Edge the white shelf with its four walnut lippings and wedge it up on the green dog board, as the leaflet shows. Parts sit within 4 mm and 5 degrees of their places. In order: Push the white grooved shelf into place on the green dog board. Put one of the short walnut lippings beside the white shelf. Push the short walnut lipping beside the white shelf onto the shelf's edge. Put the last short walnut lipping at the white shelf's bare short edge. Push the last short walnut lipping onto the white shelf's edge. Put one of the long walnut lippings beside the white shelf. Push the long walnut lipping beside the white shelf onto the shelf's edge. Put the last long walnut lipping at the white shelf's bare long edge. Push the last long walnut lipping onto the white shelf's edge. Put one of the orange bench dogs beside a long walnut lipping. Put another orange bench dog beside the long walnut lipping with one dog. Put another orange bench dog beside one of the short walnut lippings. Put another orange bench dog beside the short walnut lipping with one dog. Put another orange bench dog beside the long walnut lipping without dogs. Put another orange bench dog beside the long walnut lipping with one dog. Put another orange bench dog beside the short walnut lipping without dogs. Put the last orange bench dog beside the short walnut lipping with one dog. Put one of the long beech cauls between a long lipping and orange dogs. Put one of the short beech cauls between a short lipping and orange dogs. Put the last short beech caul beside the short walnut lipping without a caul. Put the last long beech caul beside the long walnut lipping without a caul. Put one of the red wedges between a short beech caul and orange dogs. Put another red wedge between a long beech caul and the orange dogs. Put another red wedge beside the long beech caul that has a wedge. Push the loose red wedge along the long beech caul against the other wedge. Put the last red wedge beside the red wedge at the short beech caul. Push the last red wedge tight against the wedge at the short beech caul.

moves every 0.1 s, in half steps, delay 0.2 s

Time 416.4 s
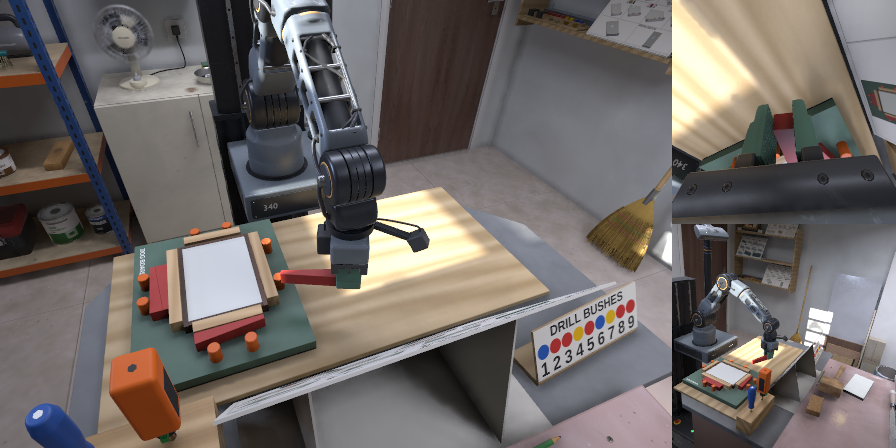C539 R504616355500600500503500400020e480522425

R437532473498466501500
R469532486498482501500
R489522495
R496508499500498500500
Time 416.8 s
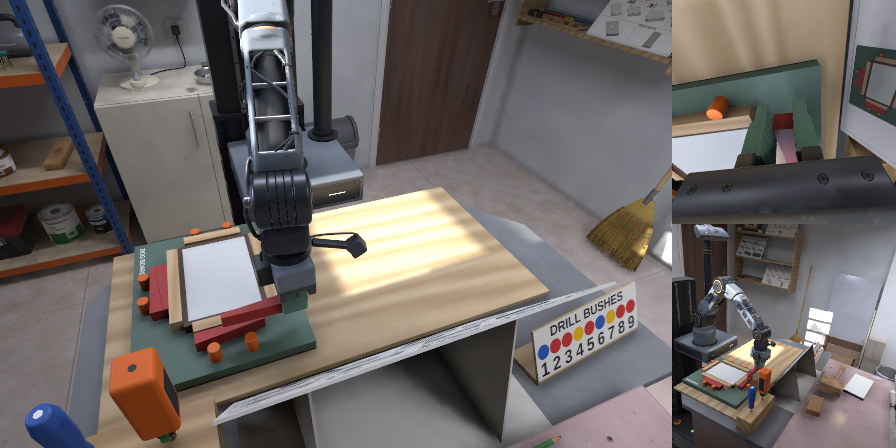C539 R484621347500600500539500408020e472526419

hold
hold
R500512500
R500524500502502500500
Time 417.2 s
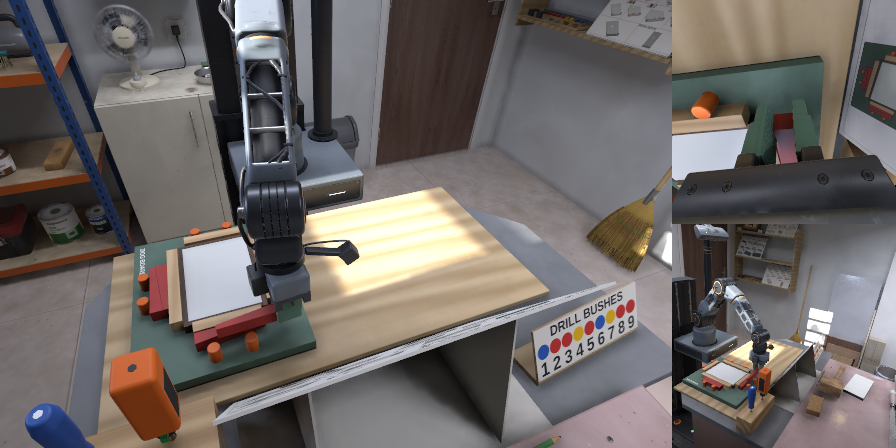C539 R483623347500600500541500409020e472526418

R500532500
R500532500
R500526500
R500518498
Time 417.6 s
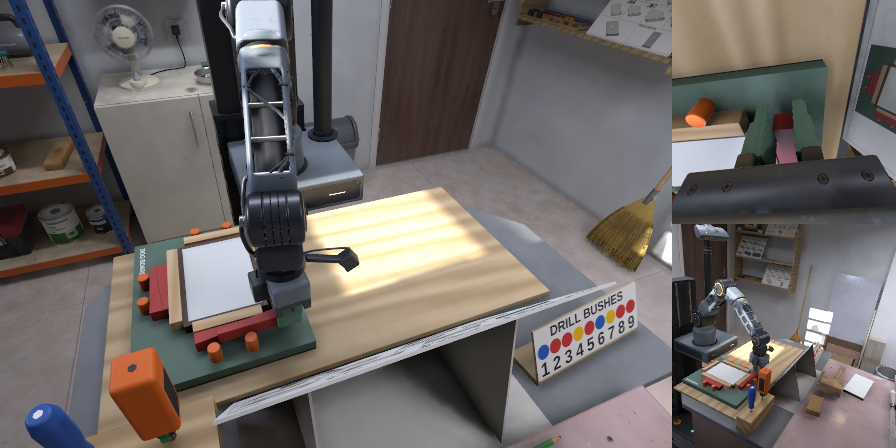C539 R483628347500600501540501408020e473529415

hold
R500502498500500500515
R500500500500500500507
hold
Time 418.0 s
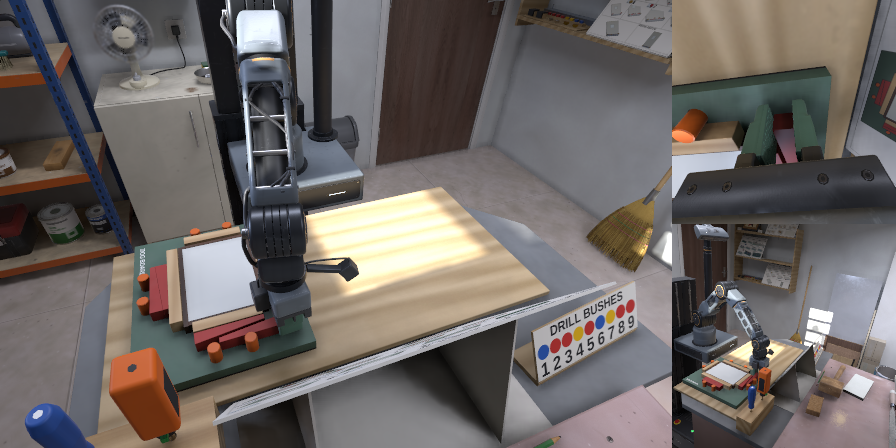C539 R483631347500600501540501408020e473530414

hold
hold
hold
hold
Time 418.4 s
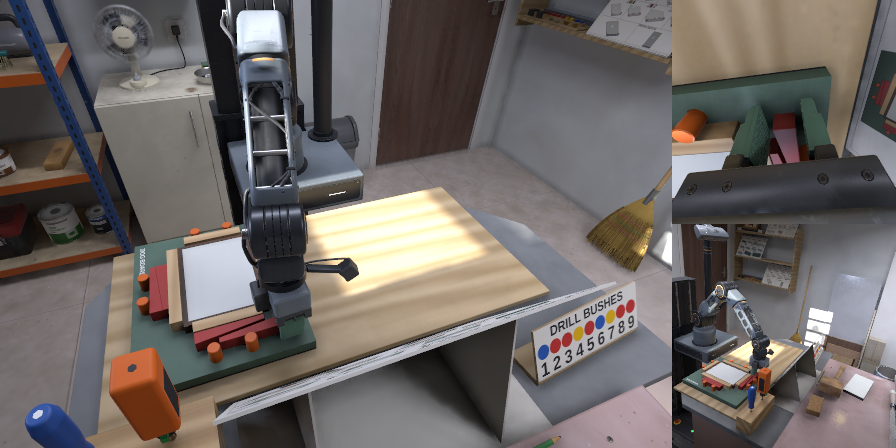C539 R483631347500600501540501408033e473530414

hold
R515500506
R530500510
R533500507500502500500
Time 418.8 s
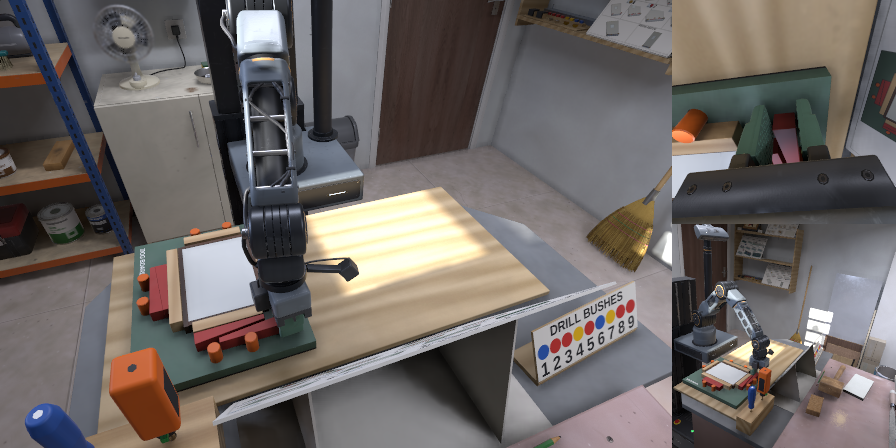C539 R484631347500600501540501408027e473530414

R526500494500504500500
R517502482500506500500
R511502474500508500500
R493502478
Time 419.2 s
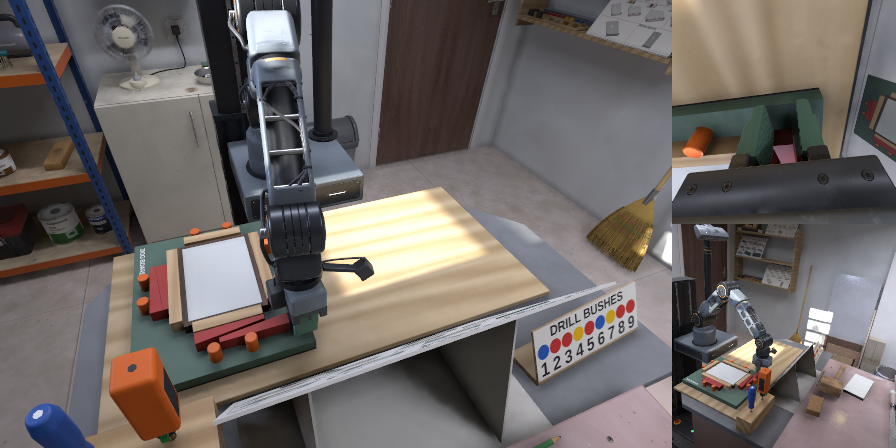C539 R490631346499600500537500407027e476531414

R479500484
R468500490
R466500489
R470500490
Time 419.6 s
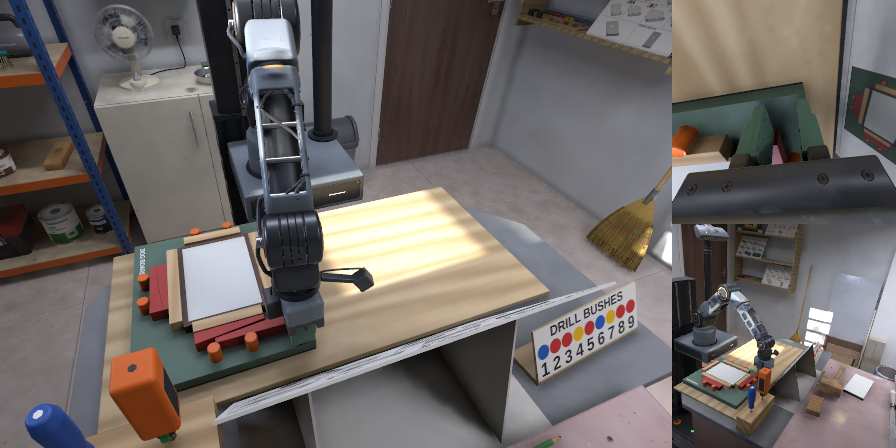C539 R486632343500600501535501406027e475533412

R479500493
R487500495
R491500496
hold
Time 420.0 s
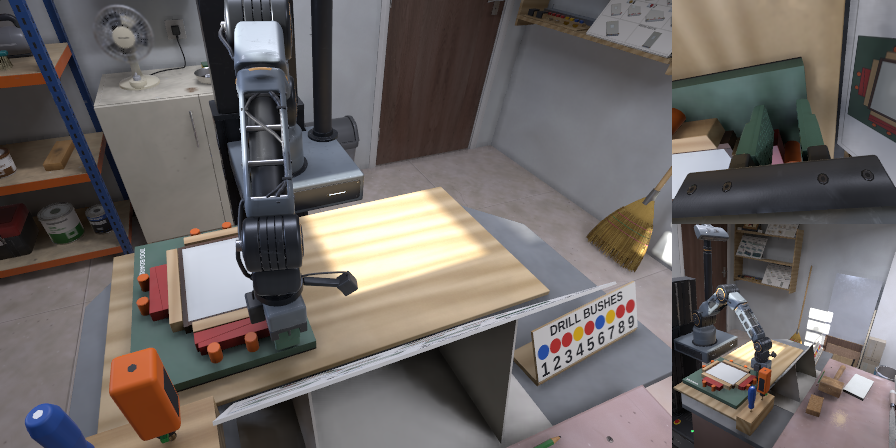C539 R482632341500600501535501406027e473533411

R498500500
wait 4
R500500502
hold
hold
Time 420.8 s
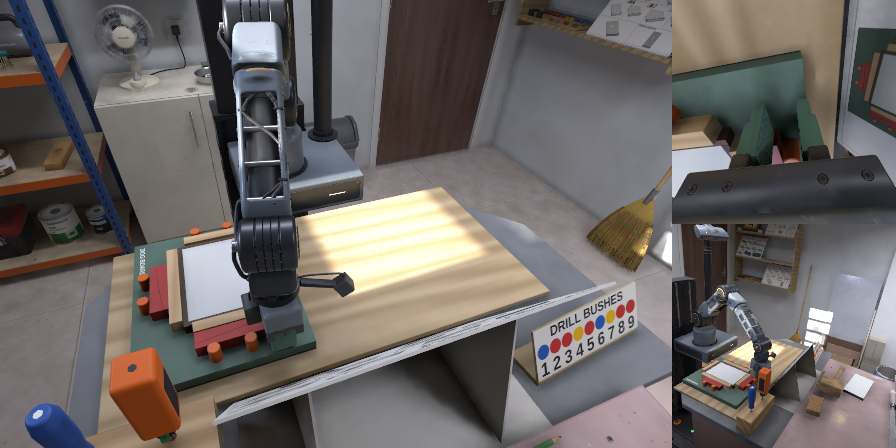C539 R481632341499600500535501406027e472534411

hold
R504498501
R506494501
R506482501
R504468501
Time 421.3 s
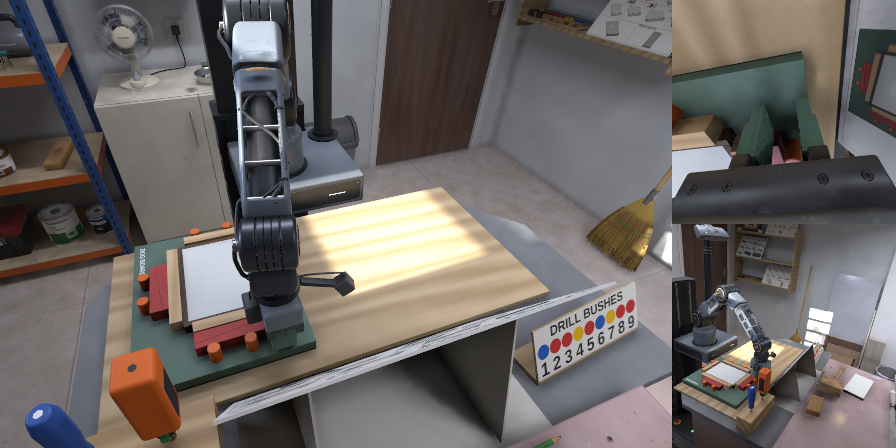C539 R481631341499600500535501406027e472533411

R501448504
R499434512
R494420530
R490414547500500500540
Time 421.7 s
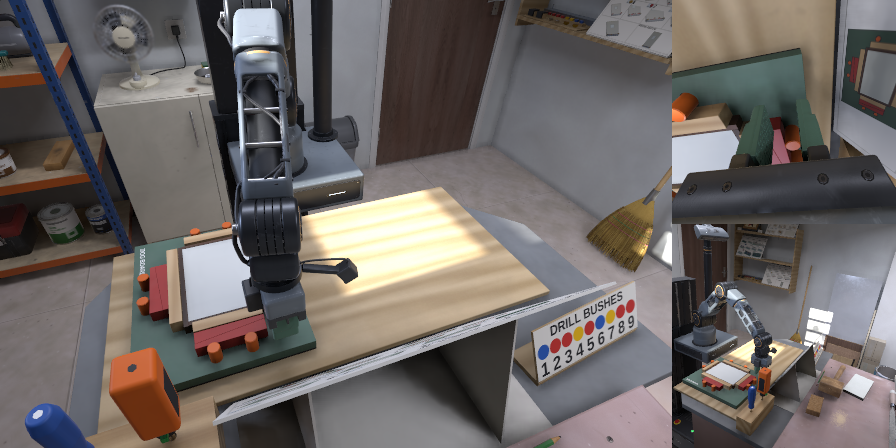C539 R482621342499600500535500406027e472529415

R486418554500500500540
R487432550500500500540
R490452539500500500540
R494470525502500500540
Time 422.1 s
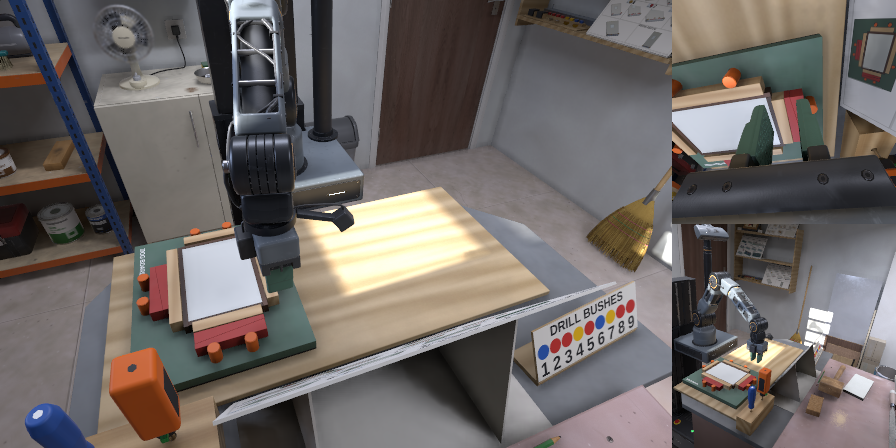C539 R479605352500600500535500406034e470518429

R497484512502500500540
R499496504502500500540
R500500500500500500533
hold
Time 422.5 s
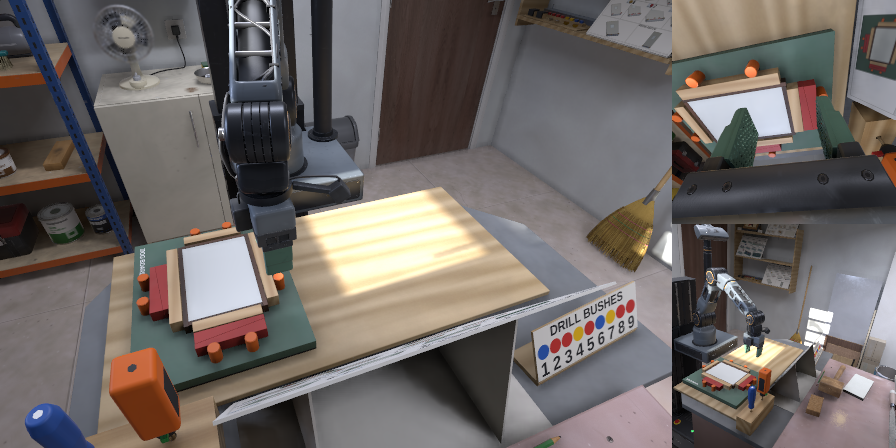C539 R478600355499600500535500406070e469516433

R500500500
hold
hold
hold
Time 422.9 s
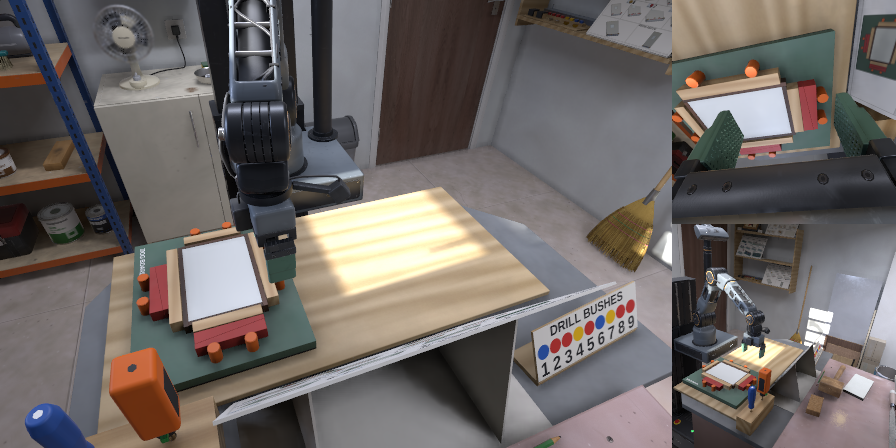C539 R478601355499600500535500406094e469516433

hold
hold
hold
hold
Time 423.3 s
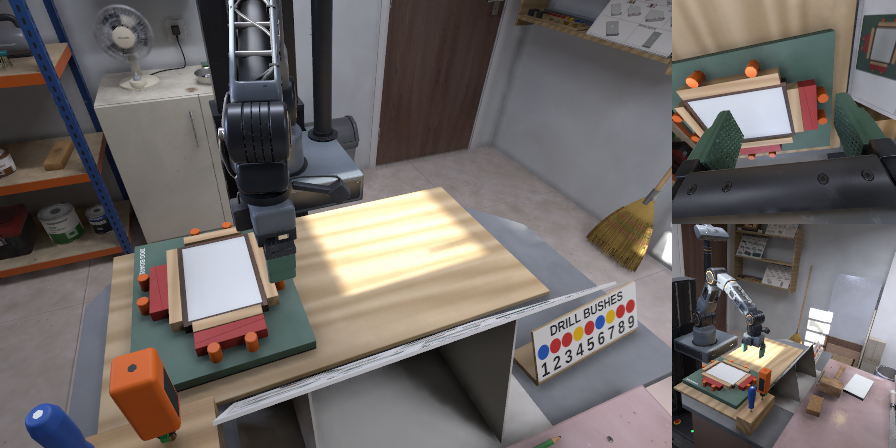C539 R478601355499600500535500406094e469516433

hold
hold
hold
hold
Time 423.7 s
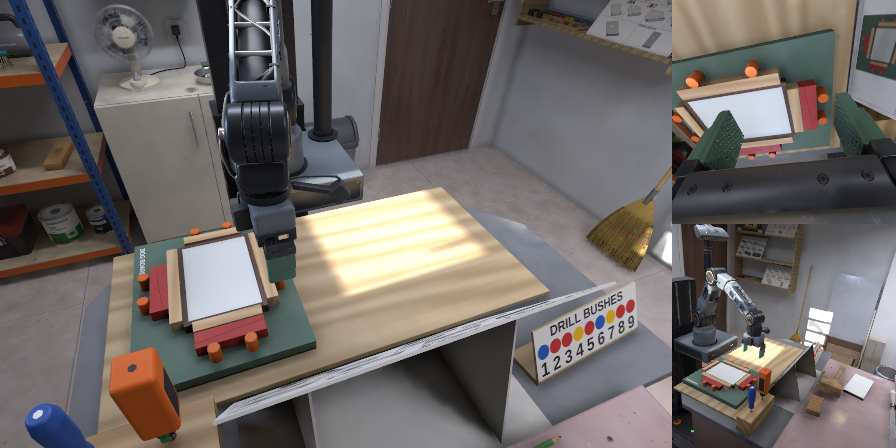C539 R478601355499600500535500406094e469516433

done
